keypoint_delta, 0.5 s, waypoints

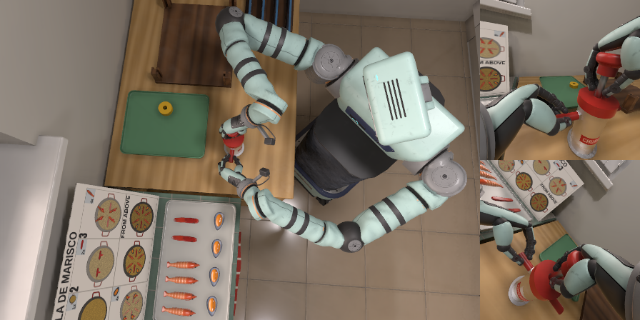R -21 915 275, 1 100 0, -100 1 -6, 10, tips 13 29 102, 20 53 104, 5 51 103. L -29 966 212, 3 61 79, 100 4 -7, 7, tips 14 -29 103, 18 -48 105, 2 -50 105. Base. Camera 1067, 0 98 21, 100 0 0

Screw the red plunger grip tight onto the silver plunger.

R498510502490500498510500502t501502500i500498500m500501501 L498501500493502501507502499t499488496i499505498m502509495 B500500500
